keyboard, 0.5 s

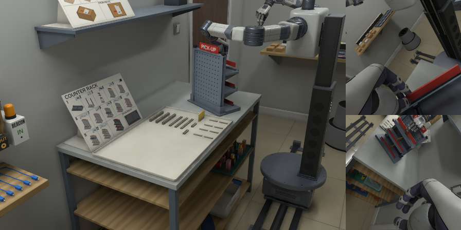R 650 380 2534, -16 98 13, -67 -1 -74, 13, tips 15 32 124, 23 61 125, 6 61 125, -10 40 66, -22 39 59. L 290 497 1980, 2 100 5, -83 5 -56, 0, tips 14 -41 124, 24 -54 126, 5 -54 125, -10 -42 56, -21 -38 54. Base. Camera 791, -1 40 92, 100 2 0

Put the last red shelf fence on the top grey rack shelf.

L> d2 f7 w1
